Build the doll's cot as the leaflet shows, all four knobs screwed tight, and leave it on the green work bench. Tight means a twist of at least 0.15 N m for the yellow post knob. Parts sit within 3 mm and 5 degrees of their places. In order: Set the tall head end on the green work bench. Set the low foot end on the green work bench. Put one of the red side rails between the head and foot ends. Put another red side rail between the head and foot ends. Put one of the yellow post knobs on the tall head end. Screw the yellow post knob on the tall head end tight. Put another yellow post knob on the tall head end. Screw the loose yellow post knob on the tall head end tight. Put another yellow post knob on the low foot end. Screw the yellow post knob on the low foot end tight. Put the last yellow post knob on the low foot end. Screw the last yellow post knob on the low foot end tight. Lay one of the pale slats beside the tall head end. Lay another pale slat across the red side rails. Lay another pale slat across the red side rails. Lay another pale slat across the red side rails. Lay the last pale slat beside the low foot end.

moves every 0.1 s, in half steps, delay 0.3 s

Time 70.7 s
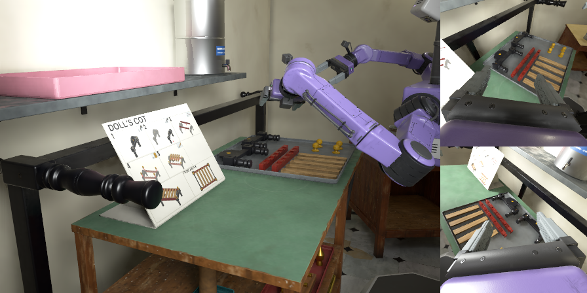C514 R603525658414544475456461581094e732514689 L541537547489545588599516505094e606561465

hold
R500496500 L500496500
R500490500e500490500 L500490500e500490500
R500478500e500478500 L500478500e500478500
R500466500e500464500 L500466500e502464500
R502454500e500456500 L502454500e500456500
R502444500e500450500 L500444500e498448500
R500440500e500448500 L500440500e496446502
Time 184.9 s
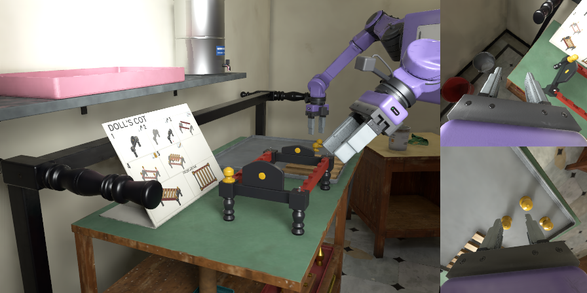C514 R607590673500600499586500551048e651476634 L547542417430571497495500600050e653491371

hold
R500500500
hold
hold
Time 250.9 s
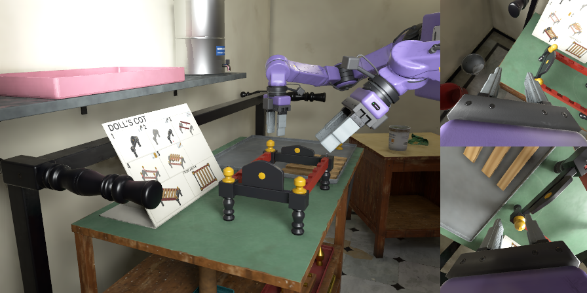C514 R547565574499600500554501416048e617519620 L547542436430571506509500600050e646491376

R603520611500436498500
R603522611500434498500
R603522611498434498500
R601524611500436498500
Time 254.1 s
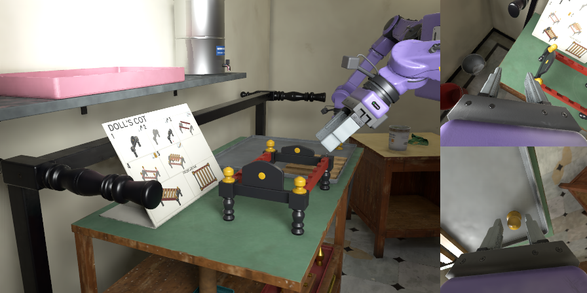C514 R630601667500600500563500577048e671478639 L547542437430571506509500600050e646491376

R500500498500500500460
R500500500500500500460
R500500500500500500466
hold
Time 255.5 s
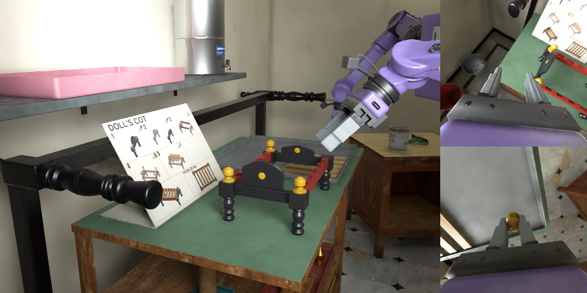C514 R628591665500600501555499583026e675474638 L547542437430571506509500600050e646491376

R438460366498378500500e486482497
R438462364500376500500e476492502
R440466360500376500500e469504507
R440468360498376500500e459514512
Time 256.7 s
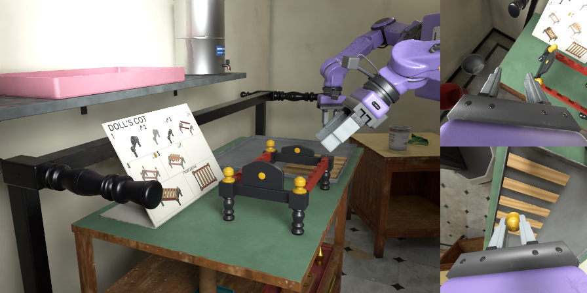C514 R595568589500600500402500478026e655486641 L547542437430571506509500600050e646491376

R451488355500372500500e364592430
R458496358500376500500e371566418
R469508377500392500500e394544422
R481520402500414502500
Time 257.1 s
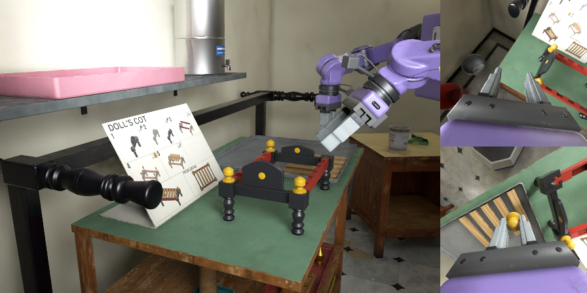C514 R586566566500600500441500419026e638505636 L547542437430571506509500600050e646491376

R491528439498446502500
R497526468498472502500
R501518490
hold
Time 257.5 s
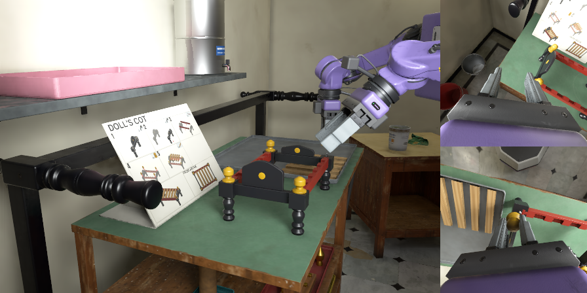C514 R581568544500600501505501400026e616515620 L547542436430571506509500600050e646491376

hold
hold
hold
R500504500
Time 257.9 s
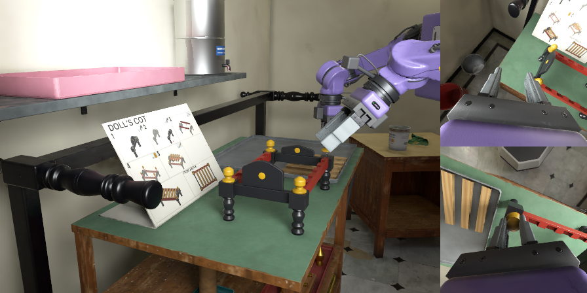C514 R581571542499600500509500400026e615516619 L547542437430571506509500600050e646491376

R502510500
R502514500
R502518500
R500520500
R500516500
R500510500
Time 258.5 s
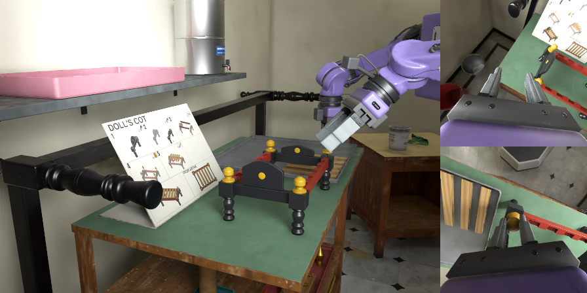C514 R581572542500600500509500400026e615517619 L547542437430571506509500600050e646491376

R500506500
hold
hold
hold
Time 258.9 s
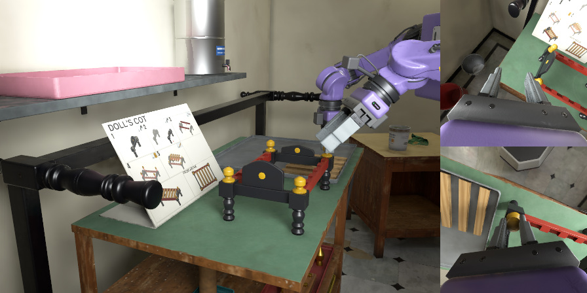C514 R581575542500600500509500400026e616518619 L547542437430571506509500600050e646491376

R500504500500546500500e506516497
R500504500500594500500
R500504500498626500500e517536493
R500504500498632500500
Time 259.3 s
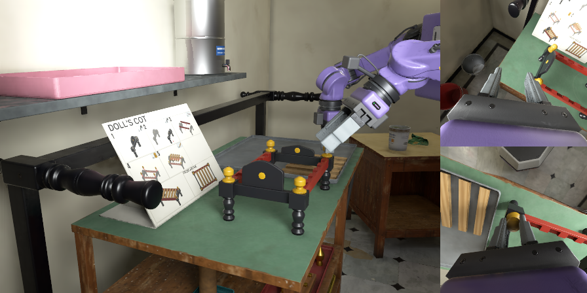C514 R581575542499600500502500400026e616518619 L547542437430571506509500600050e646491376

R500504500498634500500e519540490
R500504500498634500500
R500504502498634500500e521540488
R500504502498634500500
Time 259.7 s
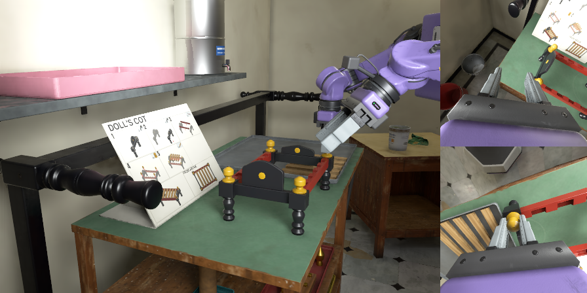C514 R581575542499600500436500423026e618523618 L547542437430571506509500600050e646491376

R500504502500634500500e523542484
R500504502500634500500
R502504500500634500500e515526487
R502504500498634500500e508514495
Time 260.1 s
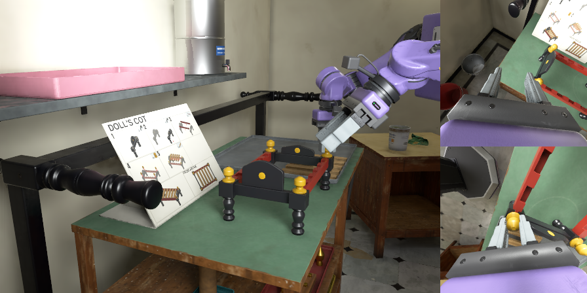C514 R581575542500600500400500507026e622531615 L547542436430571506509500600050e646491376

R502504500498634500500e504506498
R502504500498634500500e502504498
R502504500500634498500e502502498
R502504500500634498500e502504498
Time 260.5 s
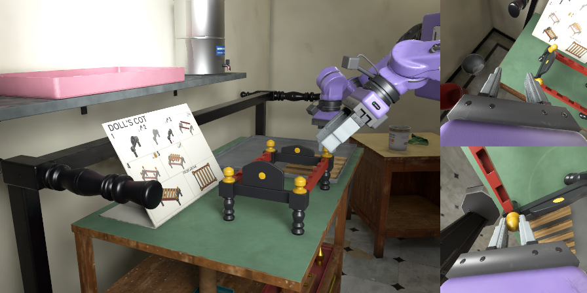C514 R581575542499600500440500580026e624535613 L547542437430571506509500600050e646491376

R502504500500634498500e502500500
R502504500498634500500e502500500
R502504500498634500500e502502500
R502504500498634500500e504506498
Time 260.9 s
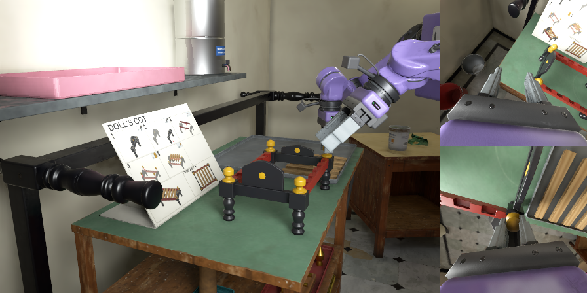C514 R581575542499600500520500598026e624535613 L547542437430571506509500600050e646491376

R502504500498634498500e502506496
R502504500498634498500e502502498
R502504500498634498500e502502498
R502504500500634500500e502502498
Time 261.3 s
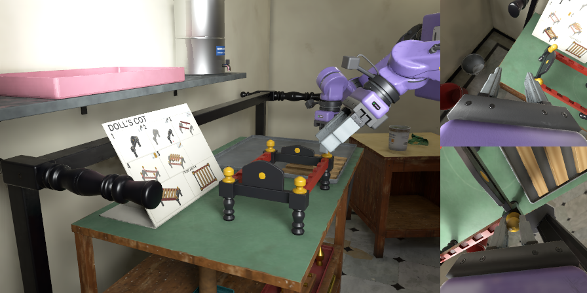C514 R581575543499600500587501549026e624535613 L547542437430571506509500600050e646491376

R500504500500634500500e502504498
R500504500500626500500
R500504500498586500500
R500504500498542500510
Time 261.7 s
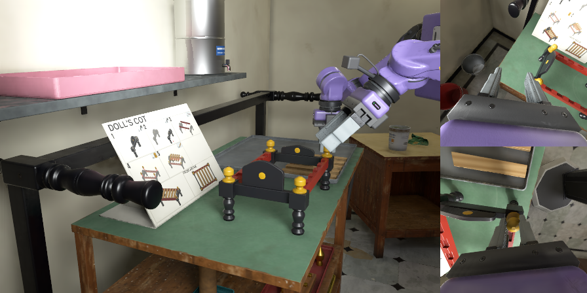C514 R581575542499600500594501467026e624535613 L547542437430571506509500600050e646491376

hold
hold
R500500500
R502500500500492500500
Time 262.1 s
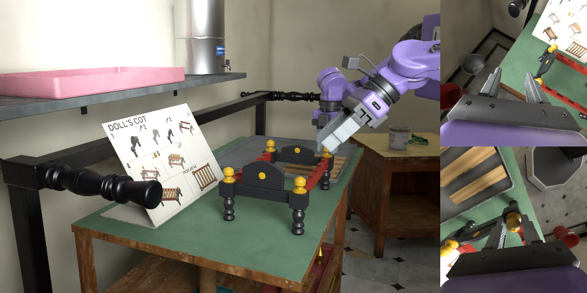C514 R581576542499600500575500434036e625537612 L547542437430571506509500600050e646491376

R502500500500452500500
R500500500500404500500
R500500500502372500500
R500500500502364500500
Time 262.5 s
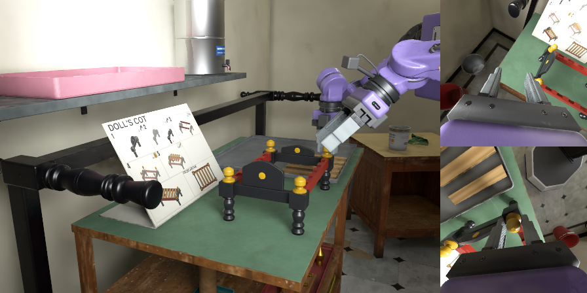C514 R581576542499600500581500442036e625537612 L547542437430571506509500600050e646491376

R500498500500362500500
R500498500500362500500
R500500502500362500500e483464511
R500500500500362500500
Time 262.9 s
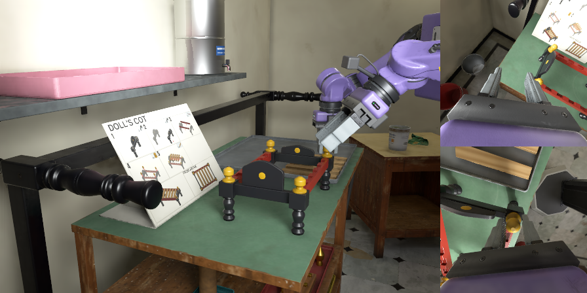C514 R581576542499600500599500511036e622531615 L547542437430571506509500600050e646491376

R500500500500362500500
R500498500500362500500e485466509
R500500500500362500500
R500500500500362500500
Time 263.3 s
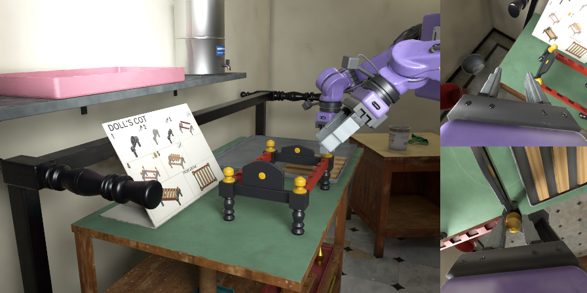C514 R581576542500600500545500590036e617522618 L547542437430571506509500600050e646491376

R500500500500360500500e488468505
R500498500500360500500
R500500500500362500500e490472503
R500500500500362500500
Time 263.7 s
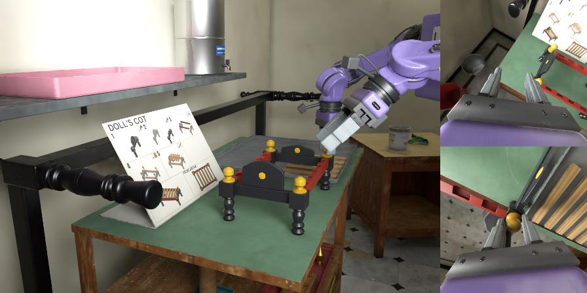C514 R581576542500600500469500595036e615517619 L547542437430571506509500600050e646491376

R500500500500362500500e492478501
R500498500500362500500
R500498500500362500500
R500500502500362500500
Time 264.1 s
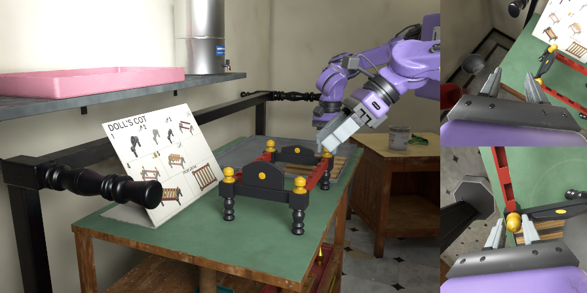C514 R581576542500600500403500524036e613510619 L547542437430571506509500600050e646491376

R500500502502362500500e490472499
R500500500502362500500
R502500500500360500500
R500500500500360500500e492476497
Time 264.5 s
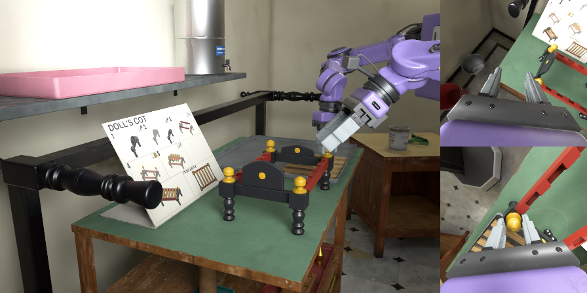C514 R581576543500600500420500440036e611505619 L547542437430571506509500600050e646491376

R500500500500362500500
R500498500500370500500
R500498500502410500500
hold
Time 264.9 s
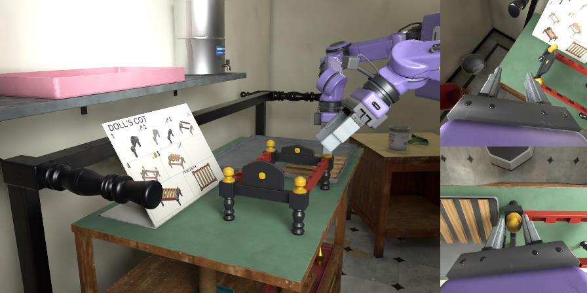C514 R581576543499600500485500401036e610501619 L547542437430571506509500600050e646491376

hold
hold
hold
R500500500500500500464
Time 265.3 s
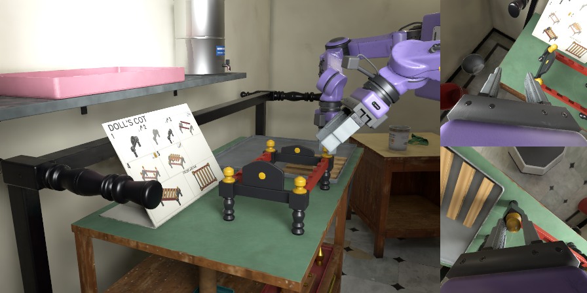C514 R581576542499600500535500406036e608497618 L547542437430571506509500600050e646491376

hold
hold
hold
R500500500500526500500e504512502
R500500500498574500500
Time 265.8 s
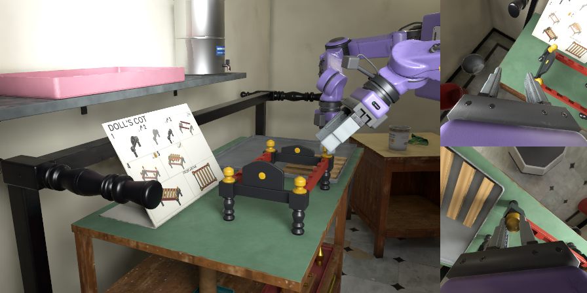C514 R581576542499600500535500406026e608497618 L547542437430571506509500600050e646491376

R500500500498616500500
R500500500498634500500e510530503
R500500500498638500500
R500500500498638500500
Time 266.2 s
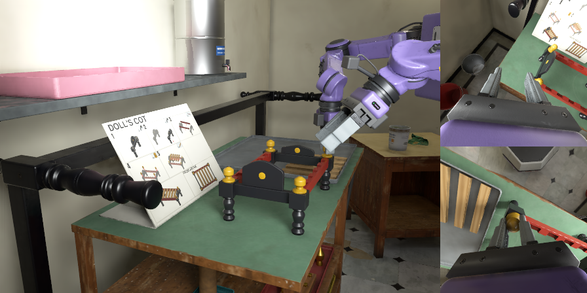C514 R581576542499600500497500400026e609500619 L547542437430571506509500600050e646491376

R500500500498638500500
R500500500498640500500e512528503
R500500500498640500500
R500500500498640500500
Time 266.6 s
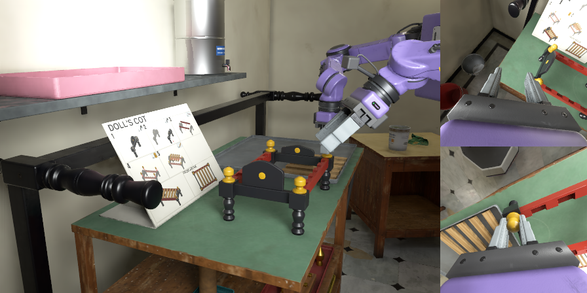C514 R581576542500600500428500430026e610504619 L547542437430571506509500600050e646491376

R500502500500638500500e512530501
R500502500500638500500
R500502500500638500500
R502502500500638500500e514534497
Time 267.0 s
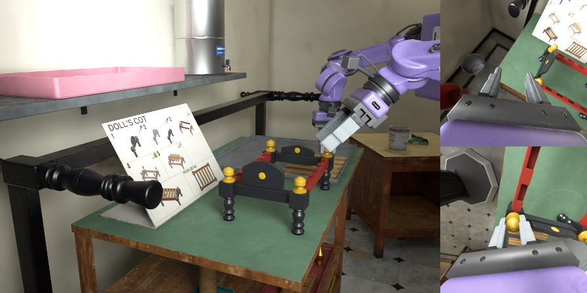C514 R581576542500600500403500523026e613510619 L547542437430571506509500600050e646491376

R502502500500638500500
R502502500500640500500
R500502500500640500500
R500502500498638500500e515534493
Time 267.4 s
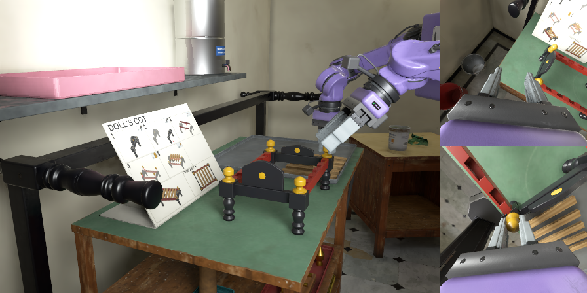C514 R581576543500600500457500590026e615516619 L547542437430571506509500600050e646491376

R500502500498638500500
R500502500498638500500e519542490
R500502500500638500500
R500502498500638500500
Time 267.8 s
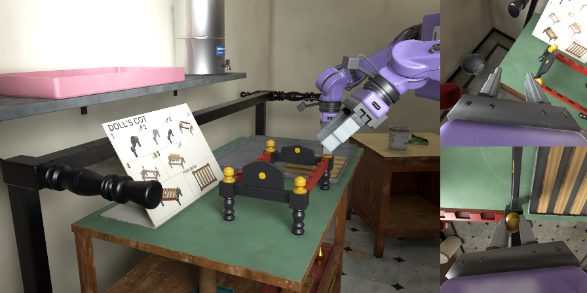C514 R581576543500600500533500594026e617520618 L547542437430571506509500600050e646491376

R500502498498640500500
R500502498498640500500e523542484
R500502498498638500500
R500502498500638500500
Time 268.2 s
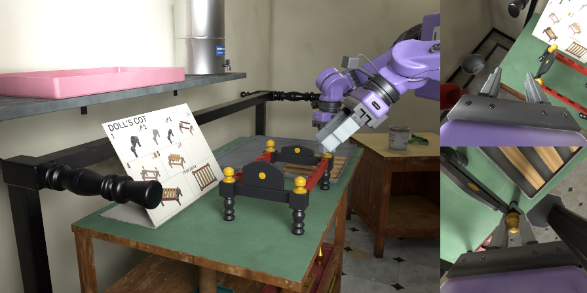C514 R581576543500600501594500534026e620527617 L547542437430571506509500600050e646491376

R500502498500612500500
R500502498498566500500
R500502498498524500510
hold
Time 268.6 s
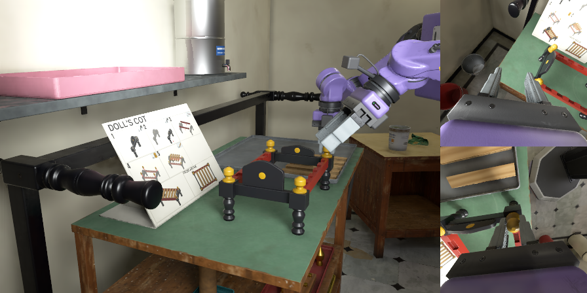C514 R581576543500600501581500442026e624535613 L547542437430571506509500600050e646491376

hold
R500500500
R500498500500472500500
R502498500500424500500
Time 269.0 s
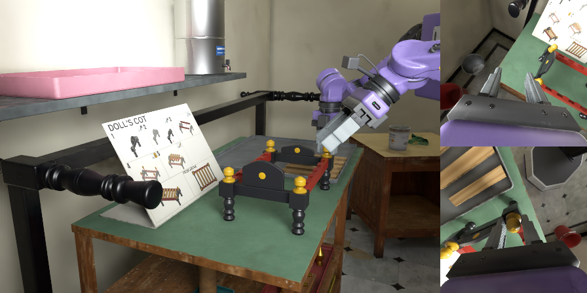C514 R581576542500600500574500433036e625536612 L547542437430571506509500600050e646491376

R500498500500384500500e482470517
R500500500500366500500
R500500500500362500500
R500500500500362500500
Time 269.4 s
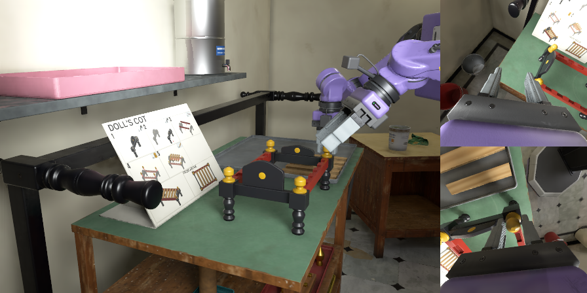C514 R581576542500600500590500457036e624535613 L547542437430571506509500600050e646491376

R500500500500362500500
R500500500500362500500e485466511
R500500502500362500500
R500498500500362500500
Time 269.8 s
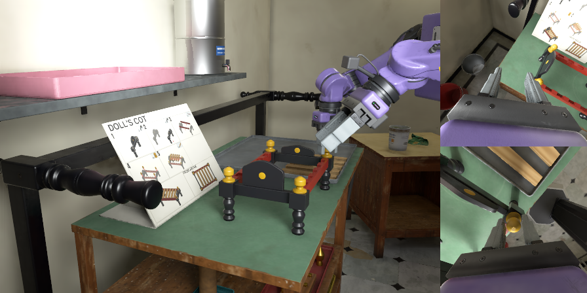C514 R581576542500600500585500553036e619526617 L547542437430571506509500600050e646491376

R500498500500362500500e487468509
R500498500500362500500
R500500500500362500500
R500500500500362500500e489470507
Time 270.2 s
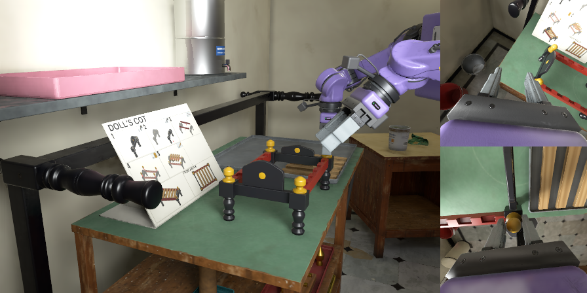C514 R581576542500600500513500599036e616519618 L547542437430571506509500600050e646491376

R500500500500360500500
R500500500500360500500
R500498500500362500500e490470503
R500500500500362498500
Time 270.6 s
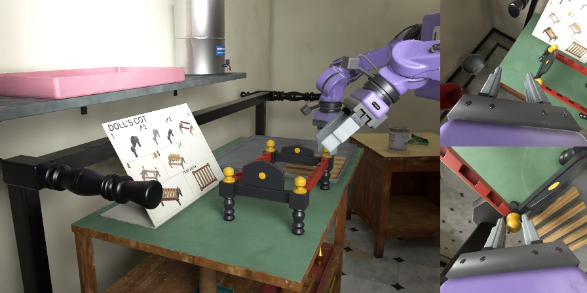C514 R581576542500600500439499580036e614515619 L547542437430571506509500600050e646491376

R500500500500362498500e492476501
R500500500500362500500
R500500500500362500500
R502500502500362500500e492474499
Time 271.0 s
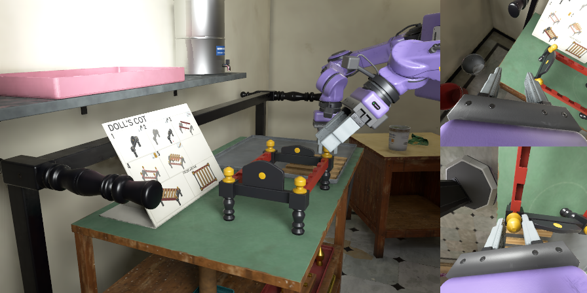C514 R581576542500600500400500491036e612508619 L547542437430571506509500600050e646491376

R500498500500362500500
R500498500500362500500
R500498500500360500500e492478497
R500500500502360500500
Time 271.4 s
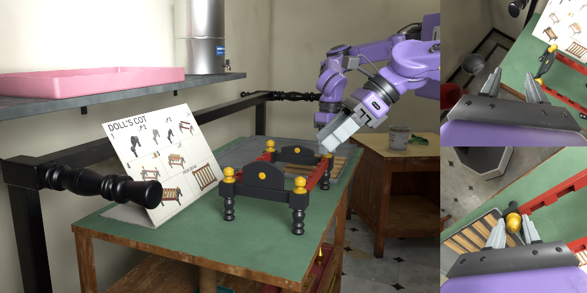C514 R581576542500600500435500424036e610504619 L547542437430571506509500600050e646491376

R502500500502388500500
R500500500500436500500
hold
hold
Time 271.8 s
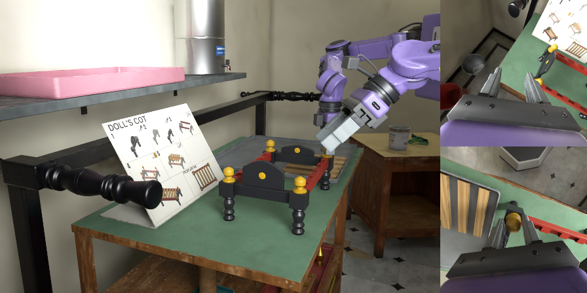C514 R581576542500600500518500402036e609500619 L547542437430571506509500600050e646491376

hold
R500500500500500500464
hold
hold
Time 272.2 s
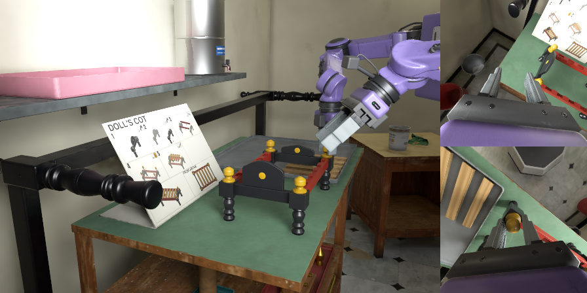C514 R581576542500600500535500406036e608498619 L547542437430571506509500600050e646491376

hold
R500500500500508500500
R500500500500550500500
R500500500500596500500e506520503
R500500500500628500500
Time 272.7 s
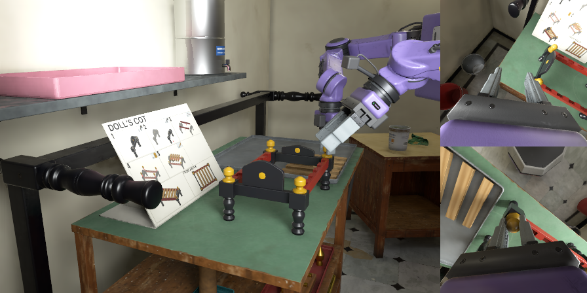C514 R581576542500600500535500406026e608498619 L547542437430571506509500600050e646491376

R500500500500636500500
R500498500500638500500e510528503
R500498500498640500500
R500500500498640500500
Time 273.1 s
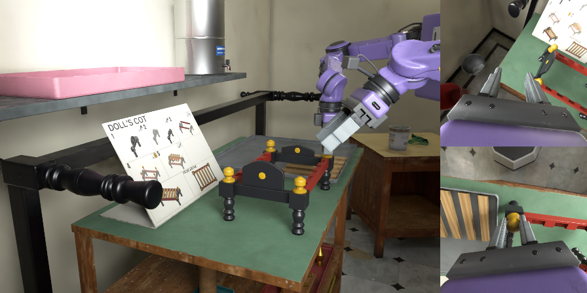C514 R581576542500600500465500406026e609502619 L547542437430571506509500600050e646491376

R500500500498640500500e512528503
R500498500500638500500
R500498500500638500500
R500498500500638500500e512532499
